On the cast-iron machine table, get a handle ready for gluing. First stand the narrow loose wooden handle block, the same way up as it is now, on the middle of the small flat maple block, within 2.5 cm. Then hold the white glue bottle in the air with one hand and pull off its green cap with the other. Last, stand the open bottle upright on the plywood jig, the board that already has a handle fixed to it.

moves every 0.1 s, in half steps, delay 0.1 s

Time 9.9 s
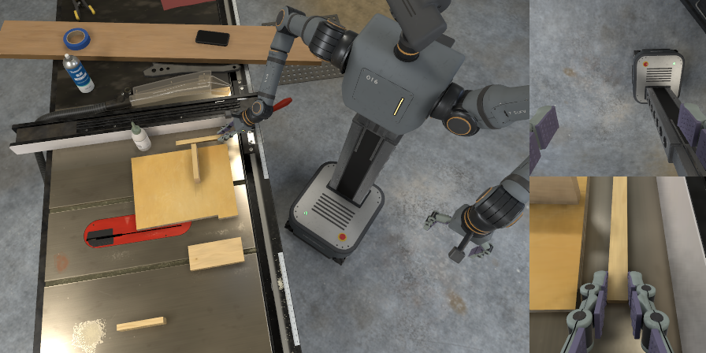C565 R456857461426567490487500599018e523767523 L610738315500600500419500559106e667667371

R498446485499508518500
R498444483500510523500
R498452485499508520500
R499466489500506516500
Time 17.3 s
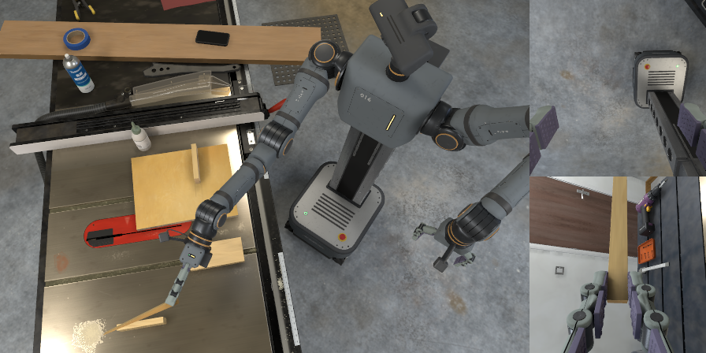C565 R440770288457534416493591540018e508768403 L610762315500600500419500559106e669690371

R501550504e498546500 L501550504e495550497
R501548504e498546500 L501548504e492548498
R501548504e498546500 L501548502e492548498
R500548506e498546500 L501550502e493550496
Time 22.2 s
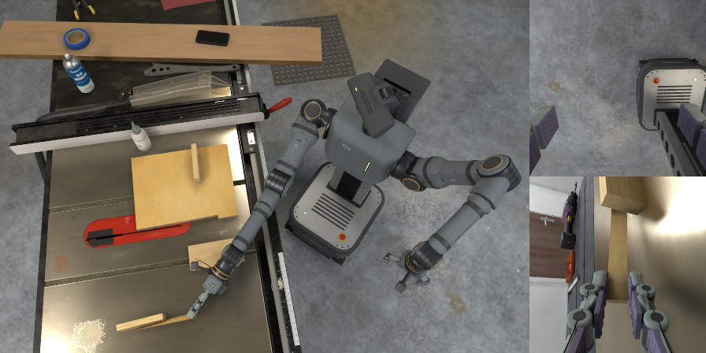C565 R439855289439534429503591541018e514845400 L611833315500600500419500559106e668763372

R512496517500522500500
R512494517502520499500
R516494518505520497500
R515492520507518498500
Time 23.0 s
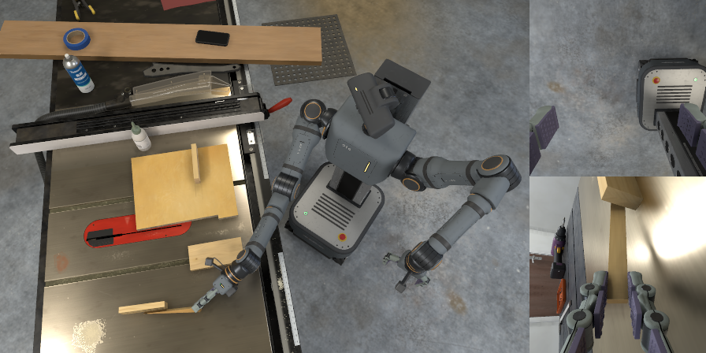C565 R444854294425539446514588545018e520845398 L611833315500600500419500559106e668763372

R504496509
hold
L499498504
hold
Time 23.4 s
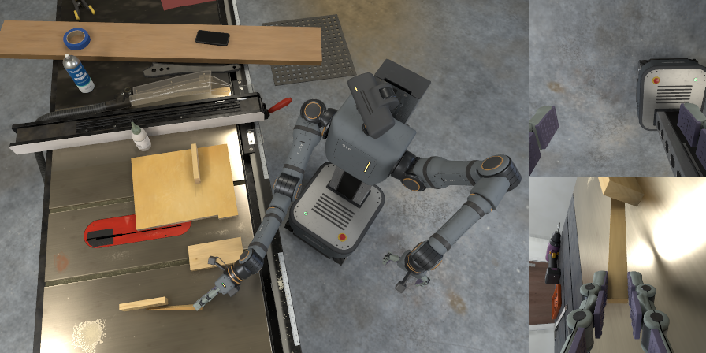C565 R445854295424541449516587546018e521845397 L610833315500600500419500559106e668763372

R501498504
hold
R495498505502498500500
R488498505506496501500
R473500508509490504500
R462502513511486507500
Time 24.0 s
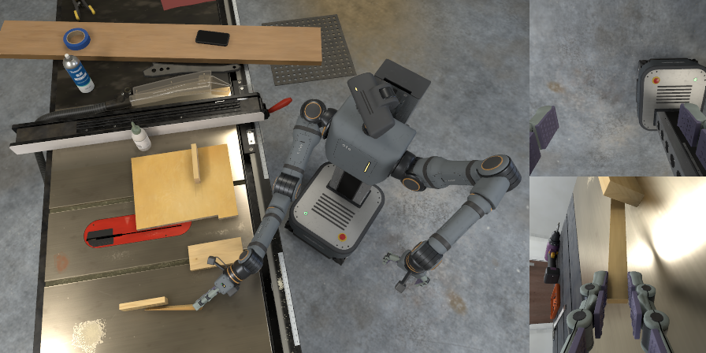C565 R443854295425541448514586549018e519844398 L611833315500600500419500559106e668763372

R452506517513484507500
R454508519512486509500
R469506517509494506500
R488506515505504505500
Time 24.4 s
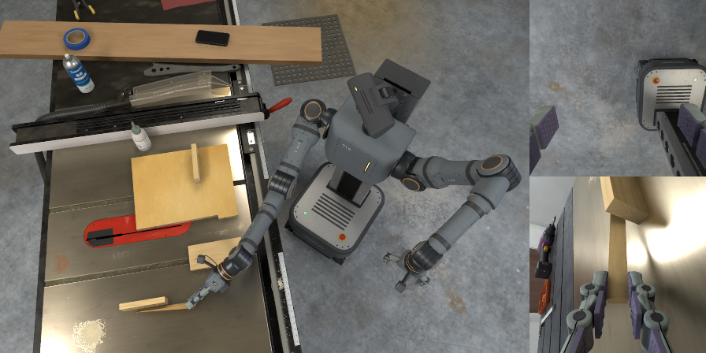C565 R435855297428542445505583556018e514844400 L610833315500600500419500559106e668763372

R507504512503514503500
R515502512501520502500
R519498513502522500500
R519498515502520500500
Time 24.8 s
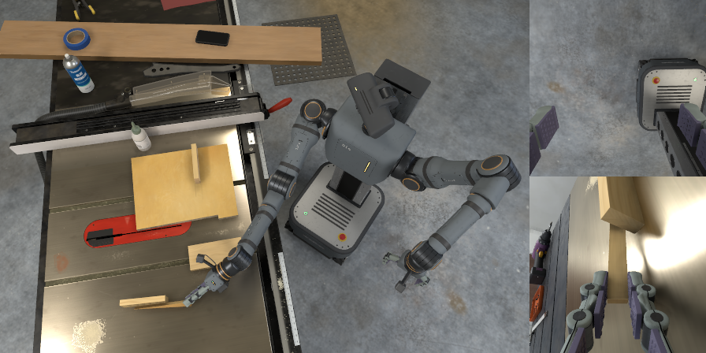C565 R436856298423541452508582557019e517842398 L610833315500600500419500559106e668763372

R518498517502518500500
R517496521502516499500
R516496525509512496500
R516494527518506494500
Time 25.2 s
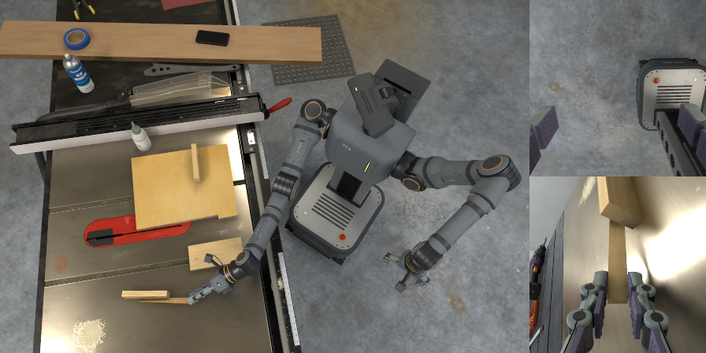C565 R439856301418542461514581557019e520842397 L610833315500600500419500559106e668763372

R515494531526498494500
R514492534533492492500
R512492536537488491500
R511492538537488491500
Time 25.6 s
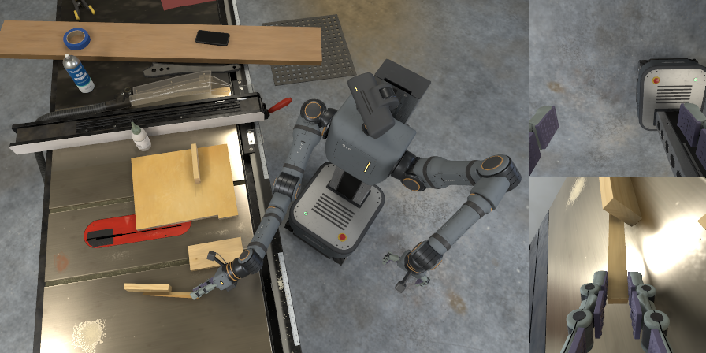C565 R442855306420550467515570570019e520843397 L610833315500600500419500559106e668763372

R509494539535486492500
R506494541533482494500
R502494542532478496500
R502494542532478496500
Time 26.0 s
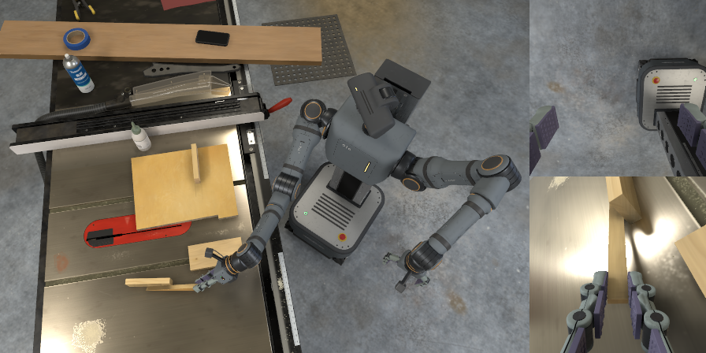C565 R443854313426561471508550586019e519846398 L610833315500600500419500559106e668763372

R502494542532478498500
R502496542533478498500
R500496541533478500500
R498496541531478500500
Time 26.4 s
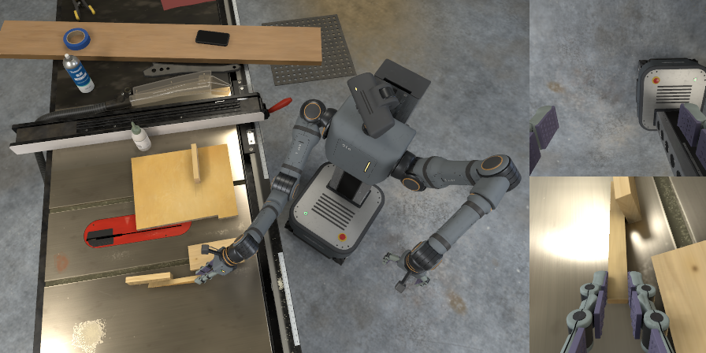C565 R444853319430566473496534594018e518849400 L610833315500600500419500559106e668763372

R497496534525482500500
R499494527520486501500
R502484509
R501474494
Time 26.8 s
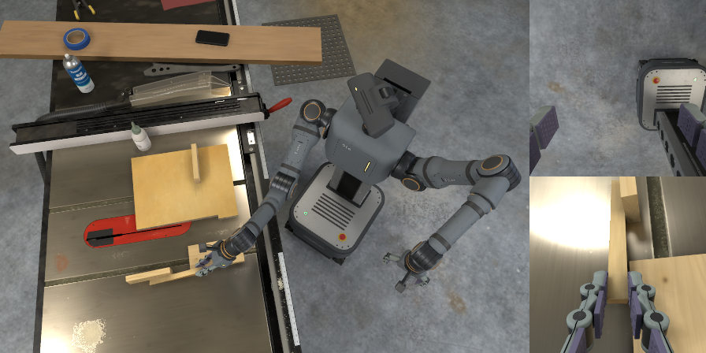C565 R443853324433570476485520597018e517850401 L610833315500600500419500559106e668763372

R502476490
hold
hold
hold
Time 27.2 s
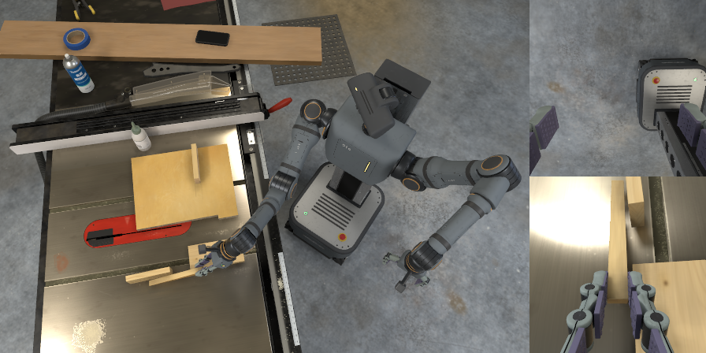C565 R444850323433570476485518597018e517847400 L610833315500600500419500559106e668763372

R499498504500498500500
hold
hold
hold
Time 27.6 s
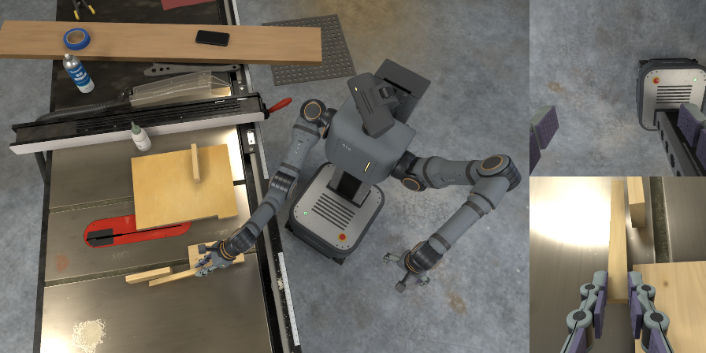C565 R444850323433570476484518597018e517847400 L610833315500600500419500559106e668763372

R501494502 L500494502
R501488502e500486500 L500488502e494488499
R501478502e500478500 L501480502e497480497
R499470504e498468500 L501470504e497470497
R499462504e498462500 L501462504e497462497
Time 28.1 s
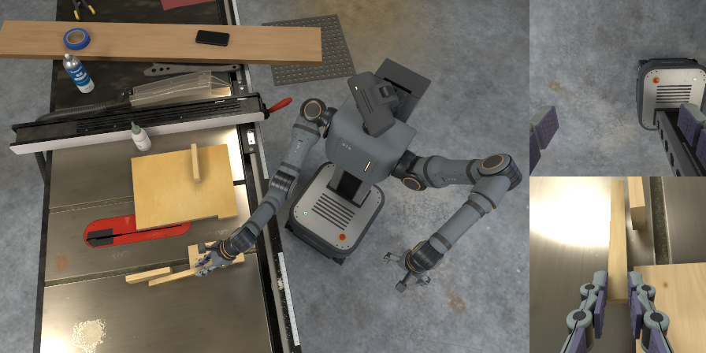C565 R444847323433570476484518597018e517844400 L610830315500600500419500559106e668760372

R499456504e498454500 L499454504e495454497
R499448504e498446500 L500448502e494448499
R501440502e499442498 L500440502e492446500
R501436502e497440497 L501436502e491444504
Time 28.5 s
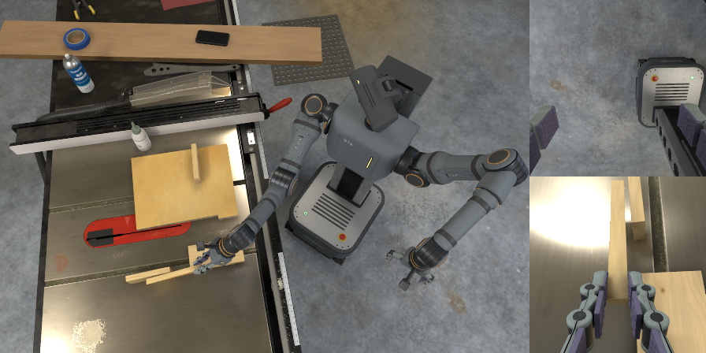C565 R444836323433570476484518597018e517835400 L610820315500600500419500559106e668751372

R501440502e499442498 L501442504e493446502
R499444504e498444500 L501444504e494448499
R499450504e498448500 L499448504e495448497
R499450504e498448500 L500448502e495448497
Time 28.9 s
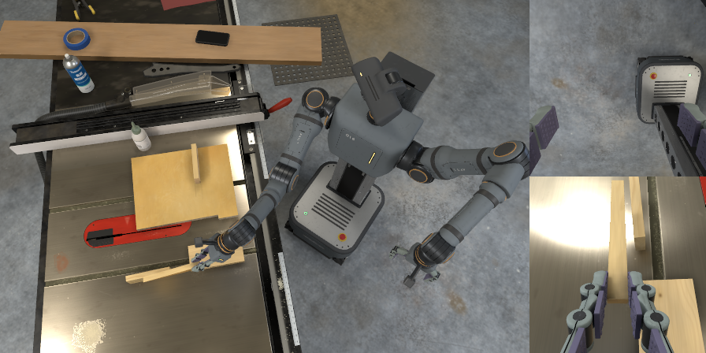C565 R444827323433570476484518597018e516825399 L611811315500600500419500559106e668742373

R501448504e500448500 L500448502e495448497
R501450504e500448500 L501450502e495448497
R501448502e500446500 L501448504e495448497
R501448502e498444500 L501448504e494448499
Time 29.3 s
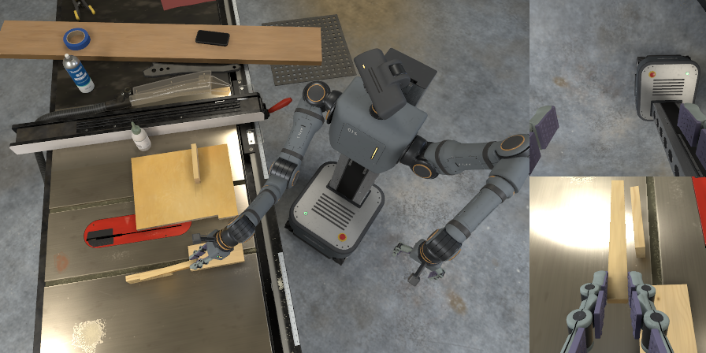C565 R444818323433570476484518597018e516817400 L611801315500600500419500559106e668733372

R500446502e498444500 L499448504e494448499
R499448504e498448500 L500450502e495448497
R499448504e498446500 L500448502e494448499
R501448504e498448500 L501448502e494448499
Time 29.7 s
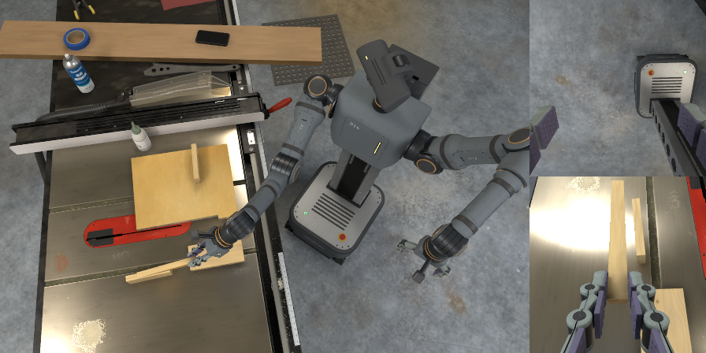C565 R444808323433570476484518597018e516807399 L610792315500600500419500559106e668724372

R501450504e498448500 L501448504e494448499
R501450504e500448500 L501450504e495448497
R499448504e498446500 L499448504e495446497
R499444504e498442500 L499444504e494446499
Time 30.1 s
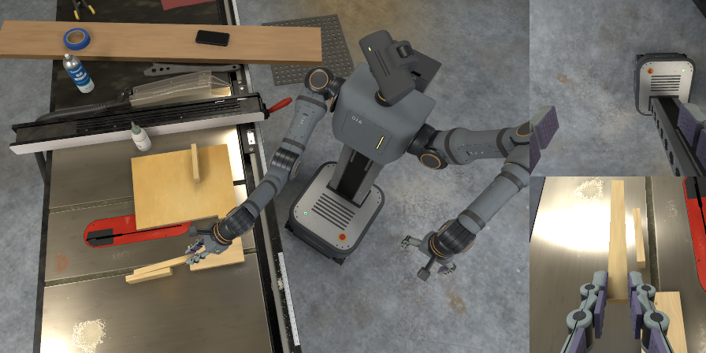C565 R444799323433570476484518597018e516798399 L610783315500600500419500559106e668715372

R499446504e498444500 L499446504e494446499
R501446504e498444500 L501446504e494448499
R501450504e500446500 L501450502e495450497
R501448502e498446500 L501448502e495448497
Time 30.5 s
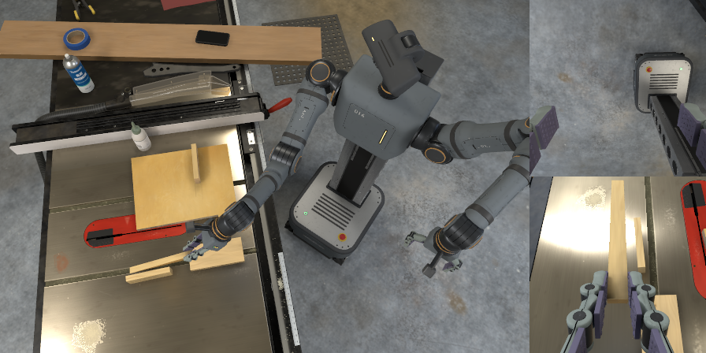C565 R444790323433571476484518597018e516789399 L610774315500600500419500559106e668705373

R501448502e498444500 L501448502e495448497
R499446504e498444500 L499446504e494446499
R499448504e498446500 L499448504e494446499
R499446504e498446500 L499446504e492446498
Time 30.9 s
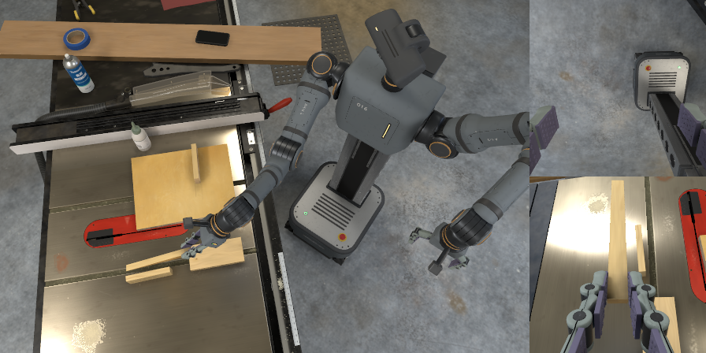C565 R444782323433570476484518597018e516780399 L610766315500600500419500559106e668696373

R501450504e498446500 L501450504e495448497
R501446504e498446500 L501446504e494448499
R501448504e498446500 L501448504e495448497
R501448504e498446500 L501448504e493448496
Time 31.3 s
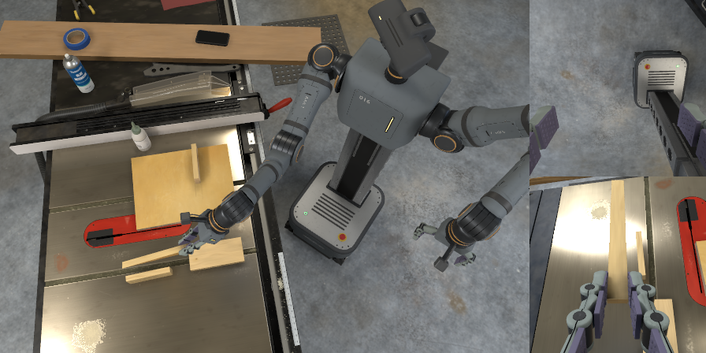C565 R444772323433570476484518597018e516771399 L610755315500600500419500559106e668687373

R501448504e498446500 L499448504e493448496
R499450504e498446500 L499450504e493448496
R499452504e498448500 L500452502e495450495
R499460504e500452500 L501460504e498452491
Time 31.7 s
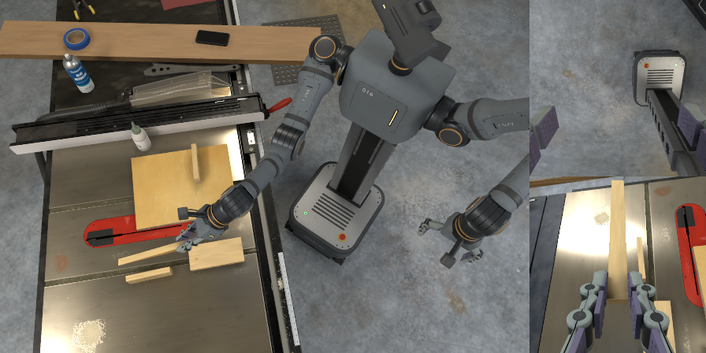C565 R444764323433570476484518597018e516762399 L610748315500600500419500559106e668678372

R501470504e500462500 L501468504e498462491
R501478504e500472500 L501478504e495474495
R501486504 Le493486496
hold
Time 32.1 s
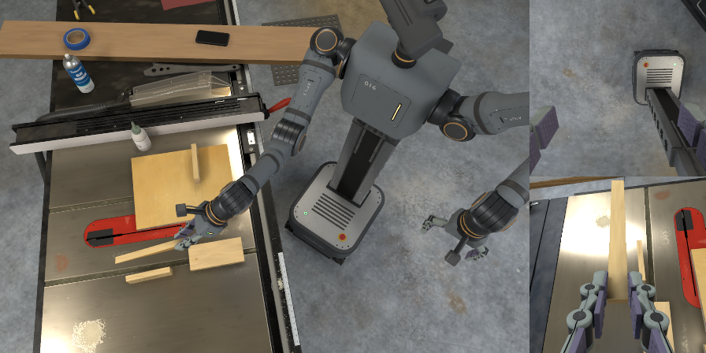C565 R444760323433570476484518597018e517757400 L610744315500600500419500559106e668673372

hold
R500498506
R501506519 L501494504
R503518536501502502500
R505538563 L501496504
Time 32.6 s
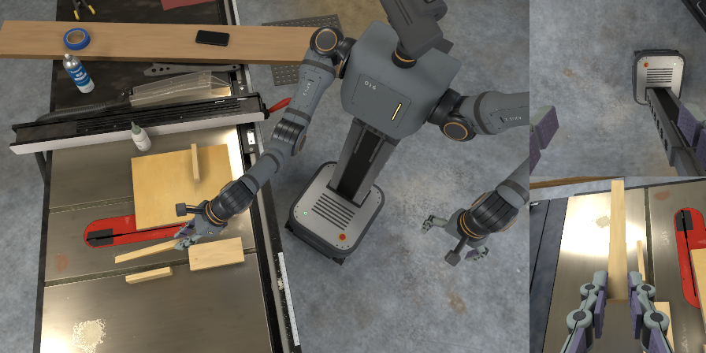C565 R444761324433570476484518597018e517761401 L610744315500600500419500559106e668673372

R507556586503504505500
R508570605505504505500
R509574612506504508500
R510576616507504506500
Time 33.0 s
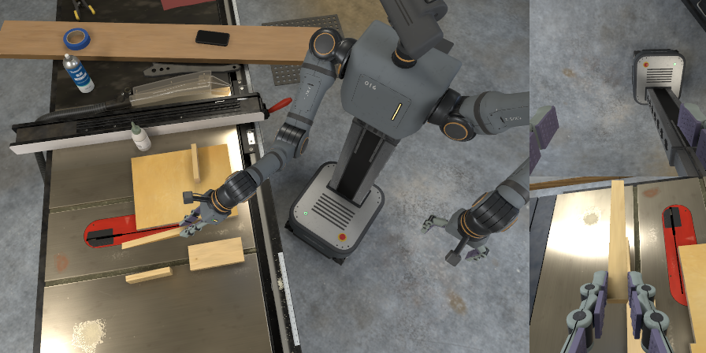C565 R445771339431569478485517597018e523779410 L610744315500600500419500559106e668673372

R510578616507506506500
R510578616505506505500
R510578616505506505500
R510578616505504505500
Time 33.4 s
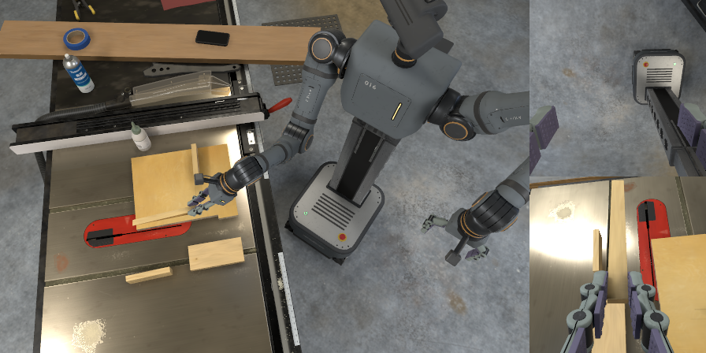C565 R447785359428566481487513598018e529795426 L610744315500600500419500559106e668673372

R510578616507504506500
R510578616506504508500
R510578614506504508500
R510576616504506507500
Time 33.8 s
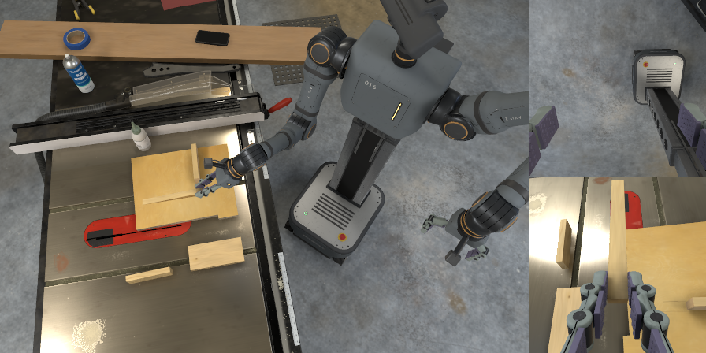C565 R449801382424563485488509599018e534805448 L610743315500600500419500559106e668673371

R508574615504506509500
R507570619503510511500
R506568621504512516500
R508564624504512517500
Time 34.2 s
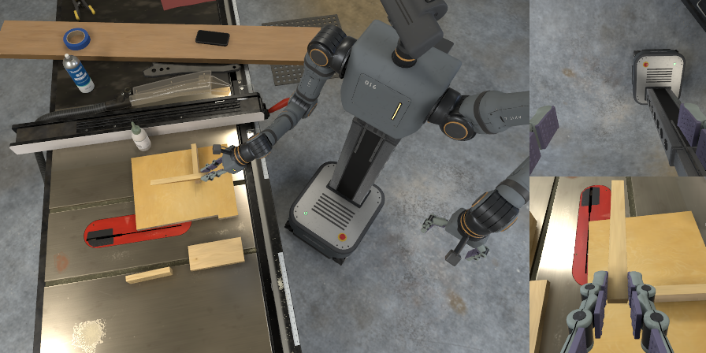C565 R451814402419558490493507600018e536806475 L610743315500600500419500559106e668673371

R508562624506512518500
R508560622504512517500
R506562621504514517500
R508564622504512517500
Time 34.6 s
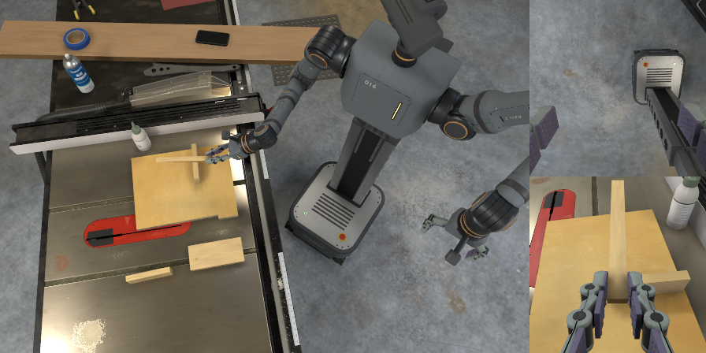C565 R452825424413549497499504600018e537798499 L610743315500600500419500559106e668673371

R509566620506510516500
R514568617506504508500
R517574612507498498500
R519578604505492487500
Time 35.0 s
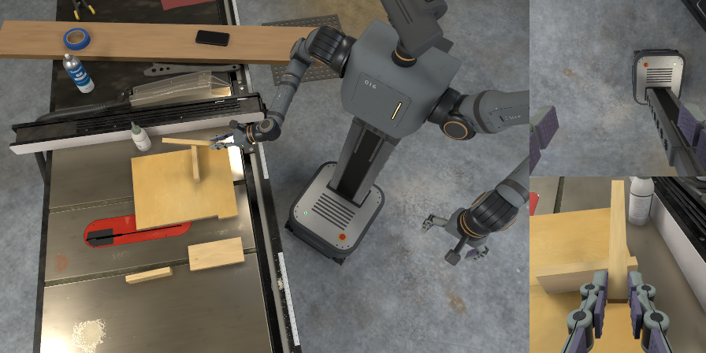C565 R454836443410543502502501600018e536787515 L610743315500600500419500559106e668673371

R518580591505486481500
R514578574502482476500
R509574556501482473500
R505562536500486477500
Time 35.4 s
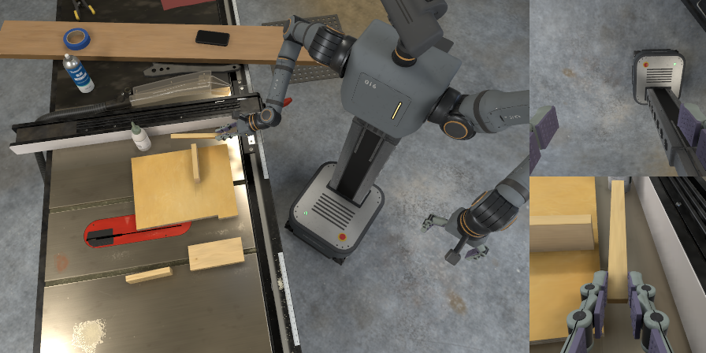C565 R456851458415553494493499600018e527773524 L610743315500600500419500559106e667673371

R503548521500492484500
R503530511500496492500
R503516505
R502506500
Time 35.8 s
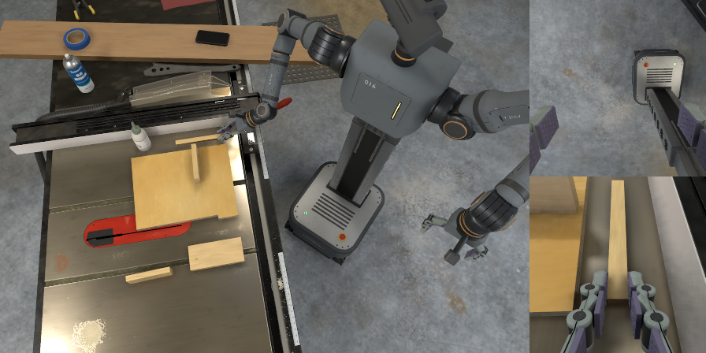C565 R457860462421561490487500599018e526772524 L610743315500600500419500559106e667673371

R502502500500500500513
hold
hold
hold
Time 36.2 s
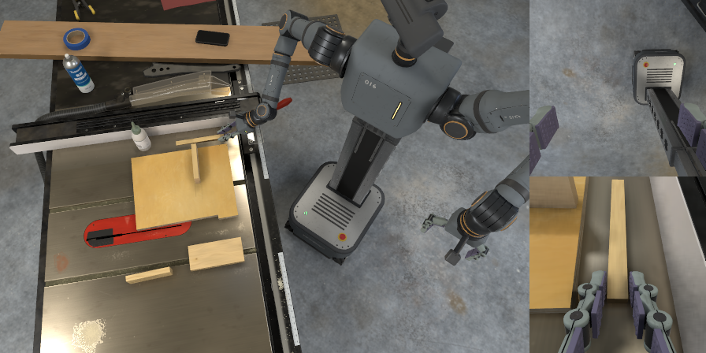C565 R457860462421561490488500599031e527773524 L610743315500600500419500559106e667673371

hold
hold
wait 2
R502496499
R503496497
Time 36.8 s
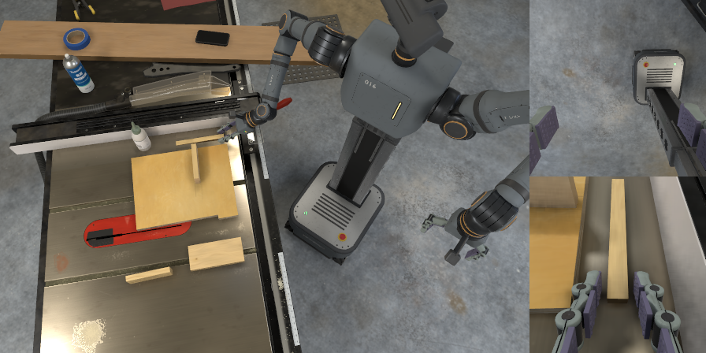C565 R457860462421561490487500599032e527773524 L610743315500600500419500559106e667673371

hold
hold
hold
R500488500
R500476494500500502500
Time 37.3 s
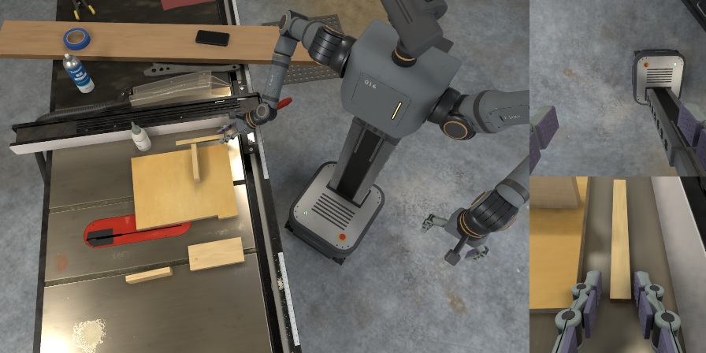C565 R457860461421561490488500599032e526773524 L610743315500600500419500559106e667673371

R494460474501502504500
R488448451502502509500
R480440423503504513500
R476436401504504516500
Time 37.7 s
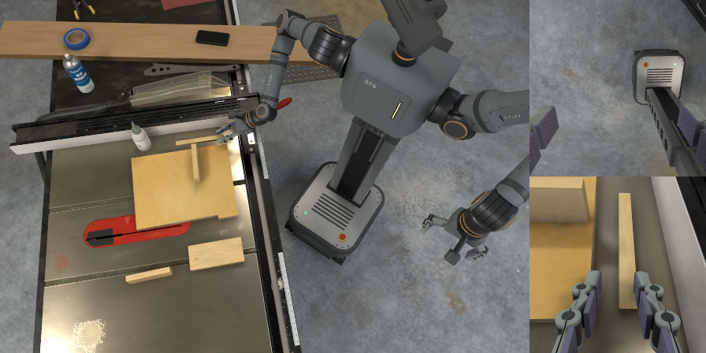C565 R455852454419557492489498599032e525774522 L610743315500600500419500559106e667672371

R475432388503500513500
R473430386502496507500
R473428388500490500500
R472428390499488498540
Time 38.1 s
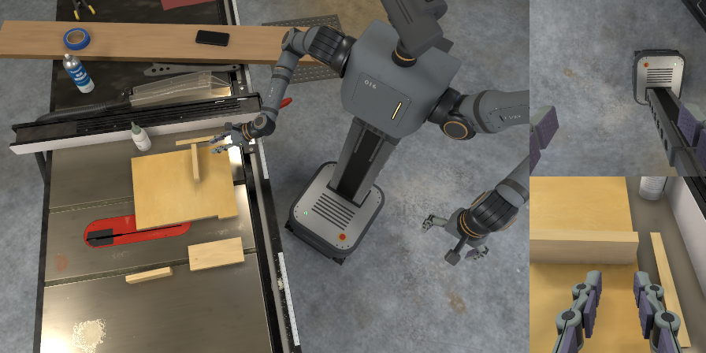C565 R450841436416553493489496599032e529789510 L610743315500600500419500559106e667673371

R472426392499486496540
R472426390500486494540
R472426390500486494540
R472426390501486494530
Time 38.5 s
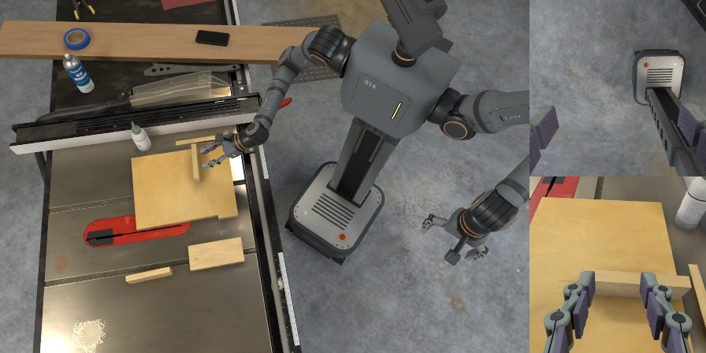C565 R444827413419556485480497598064e525798495 L610743315500600500419500559106e668673372

R472424390501486496500
R475424388499484496500
R474424390499486496500
R474424392499486496500
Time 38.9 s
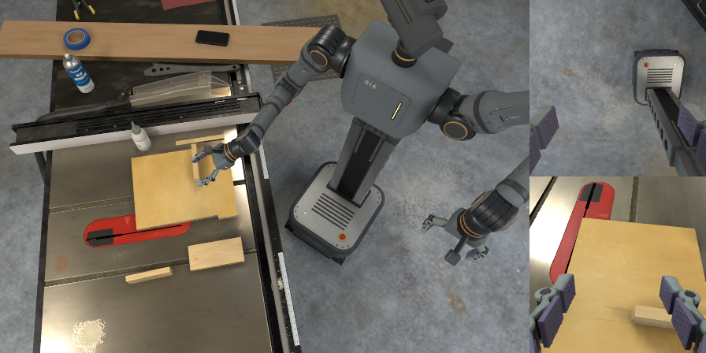C565 R439814393422559479471497596080e522803473 L610743315500600500419500559106e668673372

R474424392499486496500
R474424392499486496500
R474424392499486496500
R474424392499486496500
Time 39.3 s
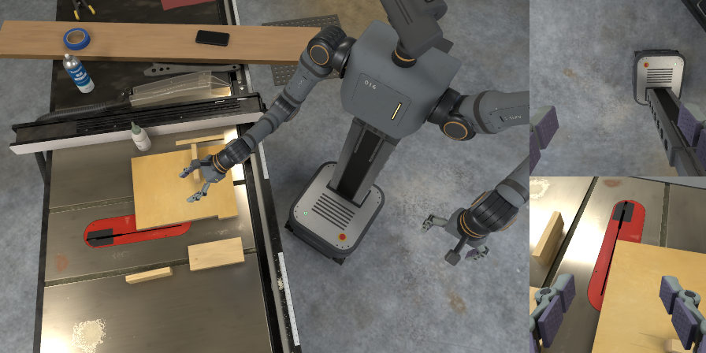C565 R434802375426561473464497593080e517800449 L610743315500600500419500559106e668673372

R474424392499486496500
R474424392499486496500
R471424394499486496500
R473426394499486496500
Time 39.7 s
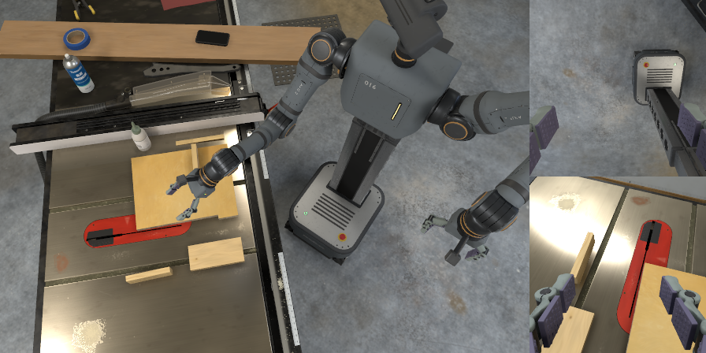C565 R429787352431564467455498589080e511789429 L610743315500600500419500559106e668673372

R474428399497486495500
R476432405497488495500
R479446427499490496500
R486460451
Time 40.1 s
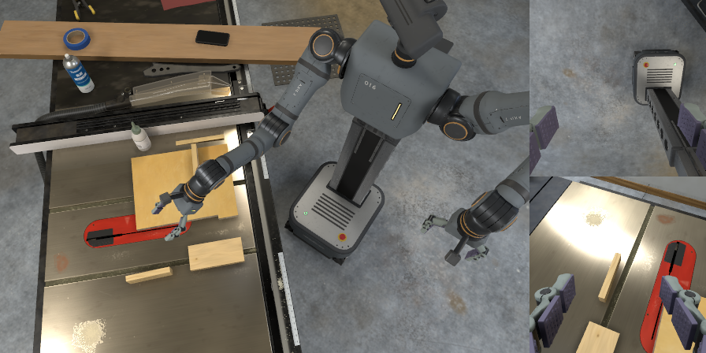C565 R425776336435566462449500586080e506772415 L610743315500600500419500559106e668673372

R491480477
hold
hold
hold
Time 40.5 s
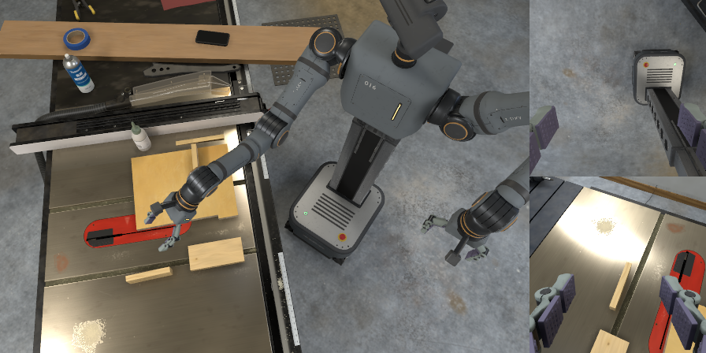C565 R423772331436566461448500585080e505768412 L610743315500600500419500559106e668673372

hold
R501498502
R501498502
R501500502 L501500502
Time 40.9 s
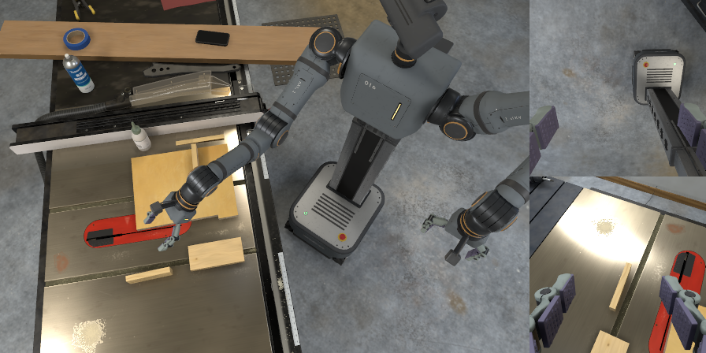C565 R423772331436566461448500585080e505768413 L610743315500600500419500559106e668673372

R501506504e498506500 L501506504e494506499
R501516504e498516500 L501516504e494516499
R501528504e498528500 L501528504e494528499
R500538502e498536500 L501538502e492538498
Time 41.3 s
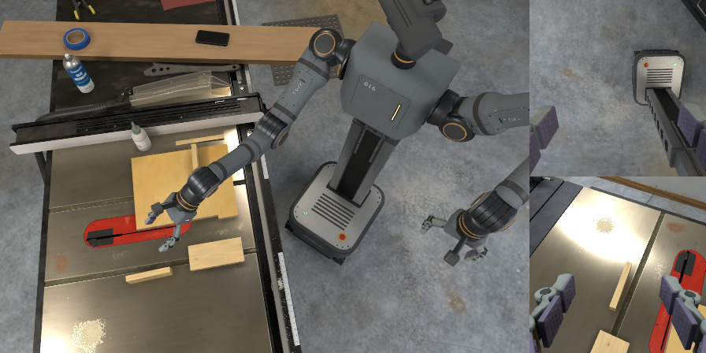C565 R423775331436566460448501585080e505771413 L610746315500600500419500559106e668676372

R500548502e498544500 L501548502e495546497
R500556502e500550500 L501556502e495552495
R501560502e500554502 L501560502e498554493
R501560504e500554502 L501560504e496552493
